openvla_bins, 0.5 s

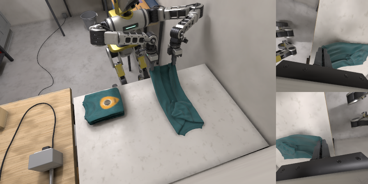R 92 -159 988, 9 71 70, -28 -66 70, 4. L 243 -200 1011, 9 70 71, 28 66 -70, 4. Base. Camera 856, -3 -56 -83

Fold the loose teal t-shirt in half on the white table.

122 108 114 128 128 128 0 123 108 113 127 128 128 0 128 128 128
